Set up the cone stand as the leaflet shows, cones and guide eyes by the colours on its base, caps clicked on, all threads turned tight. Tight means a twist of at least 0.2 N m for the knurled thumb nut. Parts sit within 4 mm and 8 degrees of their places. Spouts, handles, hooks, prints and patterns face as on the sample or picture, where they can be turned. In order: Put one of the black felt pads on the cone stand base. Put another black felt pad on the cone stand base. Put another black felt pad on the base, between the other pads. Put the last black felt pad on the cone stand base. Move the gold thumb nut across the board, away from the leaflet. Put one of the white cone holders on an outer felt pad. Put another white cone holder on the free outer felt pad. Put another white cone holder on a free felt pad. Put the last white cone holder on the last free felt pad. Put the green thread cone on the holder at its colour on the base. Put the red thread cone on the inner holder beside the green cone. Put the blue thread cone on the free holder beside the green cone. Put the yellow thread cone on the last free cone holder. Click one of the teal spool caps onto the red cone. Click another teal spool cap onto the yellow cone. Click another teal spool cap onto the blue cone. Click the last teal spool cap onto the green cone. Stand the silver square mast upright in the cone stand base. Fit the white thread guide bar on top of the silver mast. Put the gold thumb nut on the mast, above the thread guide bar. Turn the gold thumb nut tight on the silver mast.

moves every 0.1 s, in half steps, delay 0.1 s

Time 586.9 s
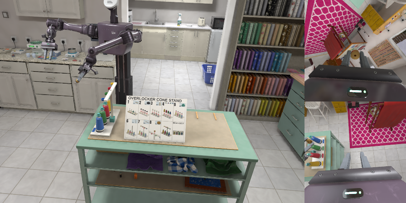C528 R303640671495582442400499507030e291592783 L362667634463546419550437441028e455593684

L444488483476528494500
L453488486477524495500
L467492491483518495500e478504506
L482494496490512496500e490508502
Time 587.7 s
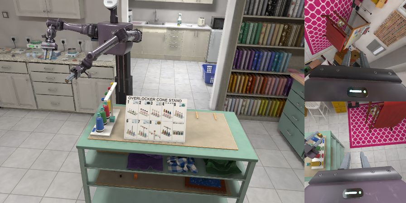C528 R303640671495582442400499507030e291592783 L350665631449534421534424445028e448591687

hold
hold
L504498501
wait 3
L497496500496504499500
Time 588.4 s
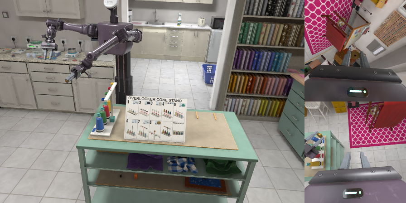C528 R303640671495582442400499507030e291592783 L350665630449534421534424445028e448591686

L489494497491510497500e493506502
L476492494484518496500e492514500
L469490489480524495500e483512503
L464488491479526491500e483514503
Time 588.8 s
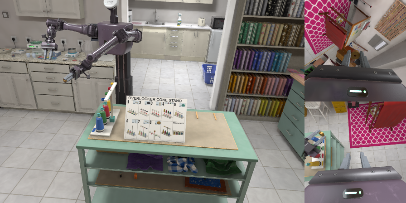C528 R303640671495582442400499507030e291592783 L344664629441528425525417450028e446591687

L467488491477528489500e489520500
L473490494477530489500e497524497
L480488495477528489500e504524496
L486490495479528491500e506528494
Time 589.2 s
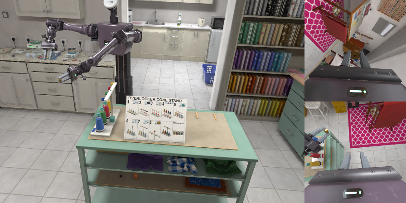C528 R303640671495582442400499507030e291592783 L337662627428522434507408461028e446595686

L489492495480530489500e510532493
L493492496480528486500e511524494
L497494497480528484500e514522494
L503494500481528485500e517520494
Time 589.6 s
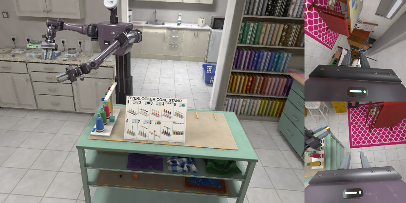C528 R303639671495582442400499507030e291592783 L335661625417521448490403476028e449599685

L508494500483528483500e517516494
L511494500481528482500e521514495
L517492500484528482500e517512494
L523496502485526481500e520504497
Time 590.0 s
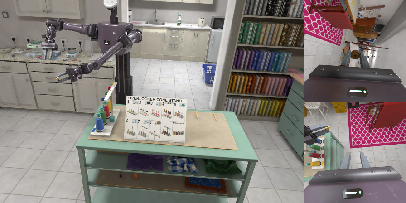C528 R303640671495582443400499507030e291592783 L337660625411529466471404495028e455601683

L527494501485526478500e518500495
L533496503487526476500e518496495
L537498505488524475500e520490499
L543498505489524473500e517488500
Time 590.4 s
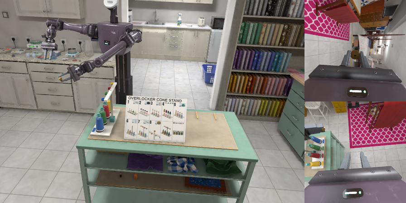C528 R303640671495582443400499507030e291592783 L343660625411541478457410510028e461598683

L547496503489522473500e517486500
L552498503491520472500e513480501
L558498506492520468500e506472503
L564498505493518466500e504470504
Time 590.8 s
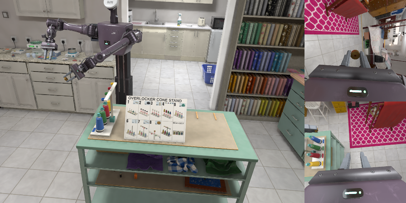C528 R303640671495582442400499507030e291592783 L354660625420559488441423524028e465592683

L567498505496514466500e503472506
L574500507498512465500e499470507
L581498505499508463500e497466509
L585498504499504463500e497470509
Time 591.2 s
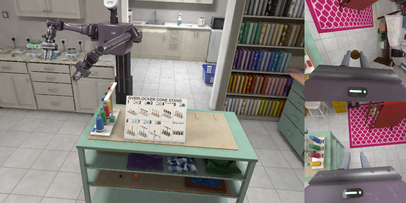C528 R303640671495582442400499507030e291592783 L369660626437578494425442532028e468584685

L589498505499504463500e495472509
L595500507500500462500e494480506
L601498507503494462500e494484506
L605498509505490463500e494484506
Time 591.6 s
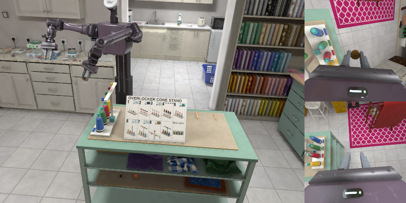C528 R303640671495582442400499507030e291592783 L389660628461592494412465531028e470578687

L608496509506488464500e496488504
L613496508508482466500e502490504
L618500510508478469500e510498501
L615508510506478470500e514504500
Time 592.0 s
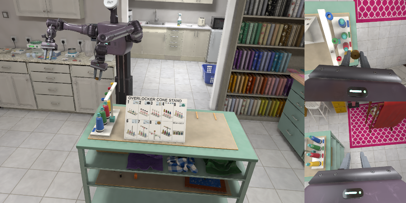C528 R303640671495582442400499507030e291592783 L413659630486599497403487519028e474575688

L606518510505480474500e510504498
L578534508505486483500
L544544506504492490500
L520534502500496494500
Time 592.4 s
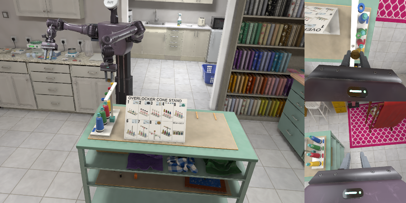C528 R303639671495582442400499507030e291592783 L430667631500600500400500507028e478577687

L507516501
hold
L502500504
hold
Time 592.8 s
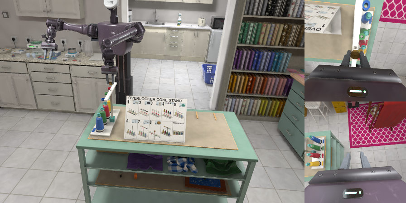C528 R303640671495582442400499507030e291592783 L430668631500600500400500507028e478578687

hold
hold
hold
hold
hold
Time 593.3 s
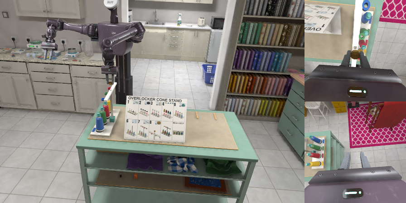C528 R303640671495582442400499507030e291592783 L430668631500600500400500507028e478578687

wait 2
L503502503
L503508500501500501500
L503510500
L501510501
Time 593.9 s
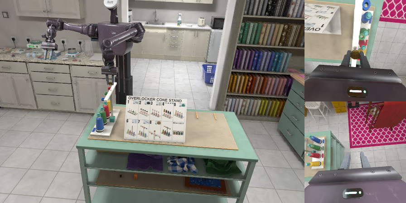C528 R303640671495582442400499507030e291592783 L430670631500600500400500507028e478579687

L503510503
L503510503
L503510503
L503510503
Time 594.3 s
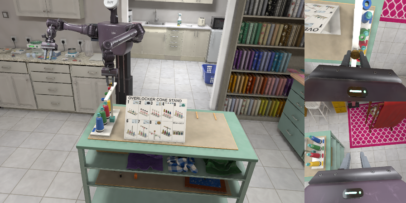C528 R303640671495582442400499507030e291592783 L430673631500600500400500507028e478580686

L503510503
L503508503
L503508503
L502510504
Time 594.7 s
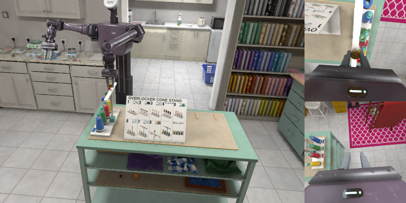C528 R303640671495582442400499507030e291592783 L430675631500600500400500507028e478582686

L503510503
L503510503
L503510503
L503510503
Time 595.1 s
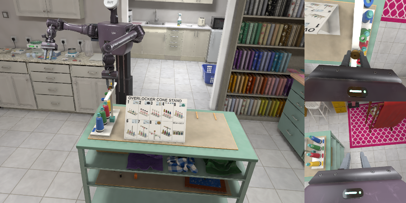C528 R303640671495582442400499507030e291592783 L430678631500600500400500507028e477583685

L503510503
L503508503
L503508503
L503508503
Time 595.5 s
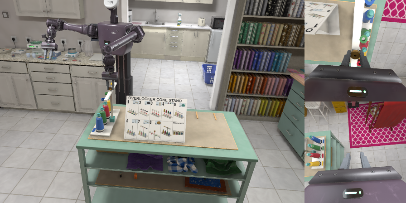C528 R303640671495582442400499507030e291592783 L430680631500600500400500507028e477584685

hold
hold
hold
hold
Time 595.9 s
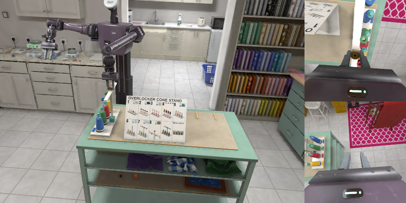C528 R303639671495582442400499507030e291592783 L430680631500600500400500507028e477584685

L503504503500526500500e496514496
L503504503500556500500
L503504503501578501500e494508497
L503504503501594501500
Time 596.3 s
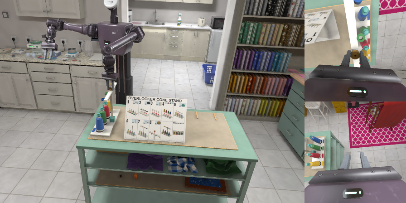C528 R303639671495582442400499507030e291592783 L430680631500600500409500542028e477585685

L503504503501600501500e496508499
L502504504500600500500
L502504504500598500500e493504499
L503504503501600501500e497512497
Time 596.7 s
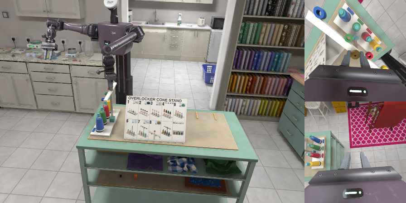C528 R303639671495582442400499507030e291592783 L430680631500600500471500596028e477584685

L504504504501600501500
L504504504501600501500e494508497
L503504503501600501500
L503504503501596501500
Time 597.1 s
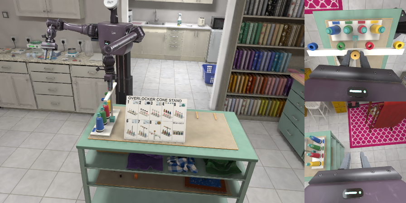C528 R303639671495582442400499507030e291592783 L430680631500600500536500593028e477585685

L502504504500582500500
L502504504500564500510
L503504503500538500500
hold
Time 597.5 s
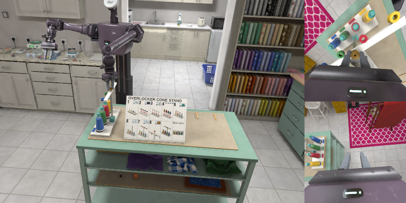C528 R303640671495582442400499507030e291592783 L430680631500600500574500567028e476582686

hold
hold
hold
hold
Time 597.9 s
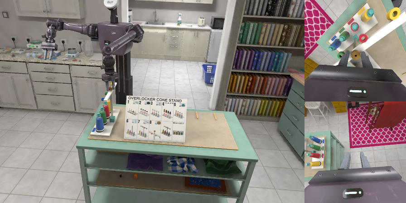C528 R303640671495582443400499507030e291592783 L430681631500600500575500566038e476582685

hold
hold
hold
L503500503500472500500
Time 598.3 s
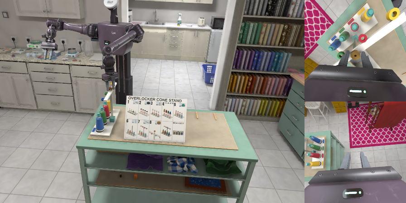C528 R303639671495582442400499507030e291592783 L430680631500600500575500566038e476582685

L503500503500440500500
L503498503500416500500
L503498503500402500500
L503500503500396500500
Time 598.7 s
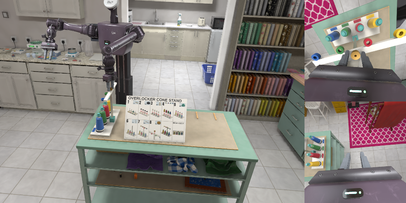C528 R303640671495582442400499507030e291592783 L430680631500600500515500599038e478586684

L503500503500396500500
L503498503500396500500
L503498503500396500500
L503498503500394500500e494512497
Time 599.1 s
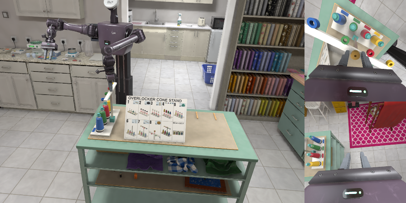C528 R303640671495582442400499507030e291592783 L430680631500600500448500585038e479591684

L503500503500394500500e490502499
L500498503500396500500e487500499
L502498504500396500500
L503498503499394499500e493504499
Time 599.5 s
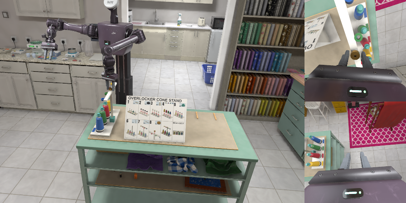C528 R303640671495582442400499507030e291592783 L430680631500600500401500511038e480591683

L504500501499394499500e487498499
L501500501500396500500e487500499
L503498503500396500500e490502499
L503498503500394500500e493504499
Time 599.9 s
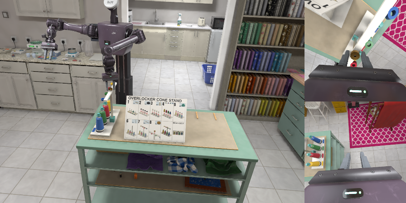C528 R303640671495582442400499507030e291592783 L430680631500600500417500445038e479591684

L503498503500394500500e490502499
L503500503500394500500e486502498
L502498504500394500500e489504497
L502500504500396500500e493504499
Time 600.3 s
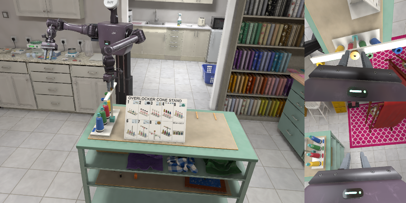C528 R303639671495582442400499507030e291592783 L430680631500600500483500402038e479591684

L503500503500396500500e490502499
L503498503500394500500e490502499
L503498503500394500500e491508497
L503498503500394500500e489504497
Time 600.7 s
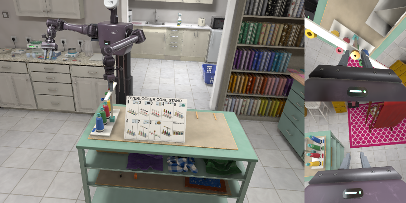C528 R303639671495582442400499507030e291592783 L430680631500600500559500419038e480591684

L503500503500394500500e489504497
L503498503500396500500e490500499
L503500503500398500483
L501498501500412500500
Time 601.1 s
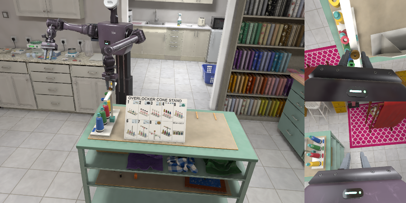C528 R303640671495582442400499507030e291592783 L430680631500600500599500486038e480591683

L503500503500434500500e491512497
L504500504500464500500
L503500503500488500500
L503500503
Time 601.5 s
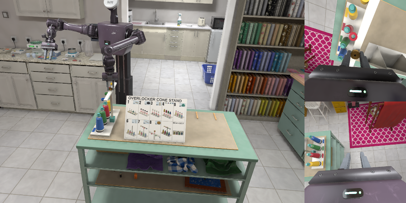C528 R303640671495582442400499507030e291592783 L430680631500600500598500518027e480593683

hold
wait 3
L503500503500528500500
L503500503500558500500
L503500503500582500500
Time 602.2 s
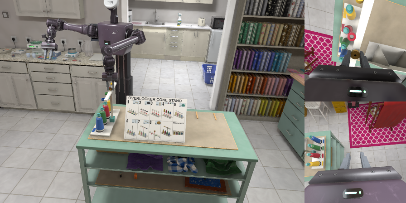C528 R303640671495582442400499507030e291592783 L430680631500600500600500496027e480592683

L502500504500596500500e484482502
L503500503500600500500
L503500503500602500500
L503500503500602500500e482478505
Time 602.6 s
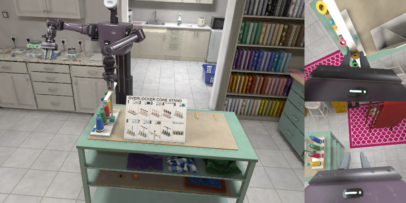C528 R303640671495582442400499507030e291592783 L430680631500600500570500429027e478588684

L503500503500602500500e483484503
L503500503500602500500e492500500
L501500501500602500500e491508497
L503500500500602500500e491508497
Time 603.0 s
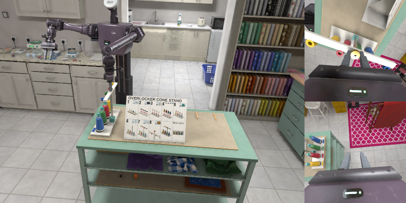C528 R303639671495582442400499507030e291592783 L430680631500600500490500401027e477585685

L503500503500602500500
L503498503500602503500e491504497
L503498503499602501500
L503498503500602500500e493504499
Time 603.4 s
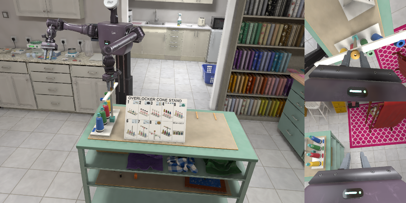C528 R303640671495582442400499507030e291592783 L430680631500600500429500429027e477585685

L501498501500604500500e491508497
L501498501501602501500e493506499
L503498503501602501500e493506499
L503498503499604501500e494506497
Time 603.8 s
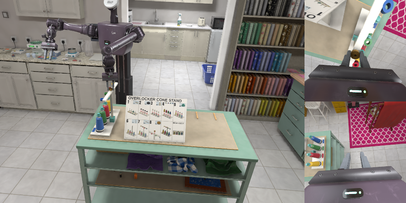C528 R303640671495582443400499507030e291592783 L430680631500600500400500500027e477585685

L503498503499602501500
L503498503500602500500e490502499
L500498503500602500500
L501498501501602501500e489506497
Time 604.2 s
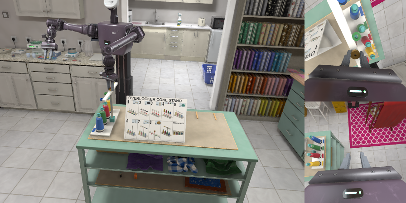C528 R303640671495582442400499507030e291592783 L430680631500600500429500571027e477584685

L503498503501604501500e494510497
L503498503501602501500e494510497
L503498503500602500500e493504499
L502498504500602500500e493504499
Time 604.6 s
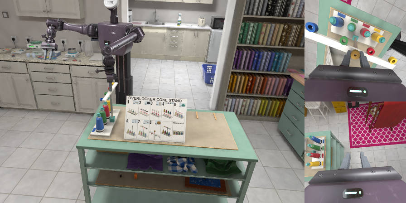C528 R303639671495582442400499507030e291592783 L430681631500600500500500600027e477585685

L502498504500600500500
L503498503500586500500
L503498503501566501511
L503498503500536500500
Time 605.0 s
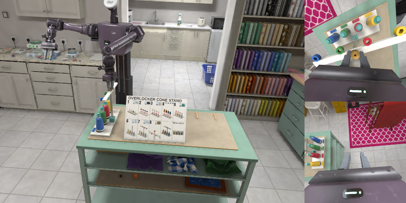C528 R303640671495582442400499507030e291592783 L430681631500600500560500580027e477583685

hold
hold
hold
hold
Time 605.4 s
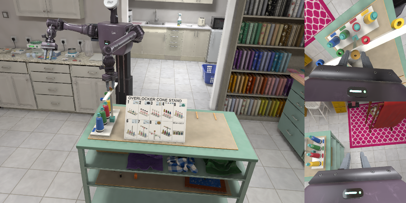C528 R303640671495582442400499507030e291592783 L430680631500600500564500577038e476583685

hold
hold
L503498503500472500500
L503498503500440500500
L503500503500418500500
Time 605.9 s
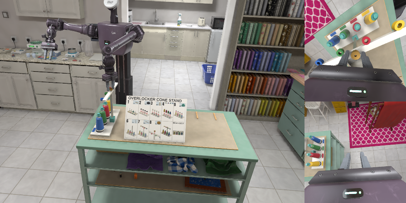C528 R303640671495582442400499507030e291592783 L430680631500600500552500586038e477584685

L503500503500406500500
L503500503500400500500
L503500503500398500500
L503498503500396500500
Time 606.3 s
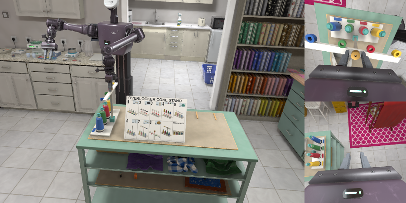C528 R303640671495582442400499507030e291592783 L430680631500600501482500598038e479589684

L503498503500396500500e497514497
L503500503500398500500e493506499
L502498504500398500500e490502499
L502498504499398499500
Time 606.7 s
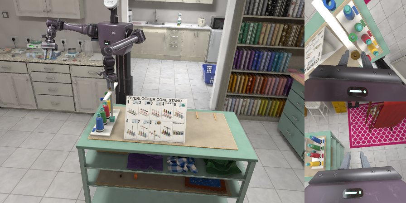C528 R303640671495582443400499507030e291592783 L430681631500600501418499557038e479591684

L503498503499398499500e490500499
L503500503500396500500e489494500
L501498501500396500500
L503498503500398500500e491508497
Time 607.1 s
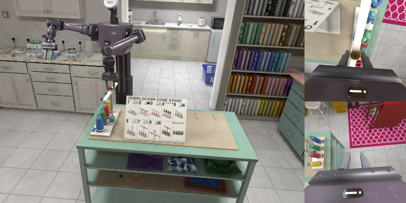C528 R303640671495582442400499507030e291592783 L430680631500600500402500482038e479591684

L503500503500398500500e490502499
L503498503500396500500e490500499
L503498503500396500500e489504497
L503498503500398500500e490500499
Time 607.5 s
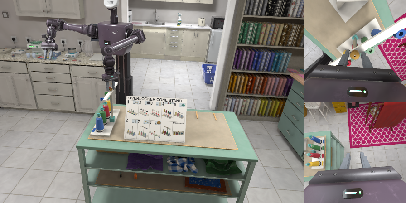C528 R303639671495582442400499507030e291592783 L430680631500600501444500417038e480591684

L503500503500398500500
L500498503499398499500e490504499
L503500503500398500500e487498499
L503498503500396500500e487498499
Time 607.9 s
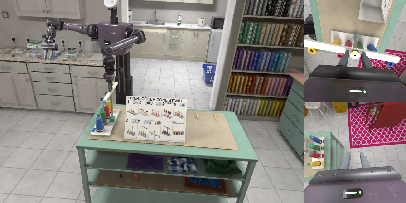C528 R303640671495582443400499507030e291592783 L430680631500600500518500402038e480591684

L503498503500396500500
L503500503500398500500e489506497
L503500503500398500500e487498499
L503498503500398500500e490500499
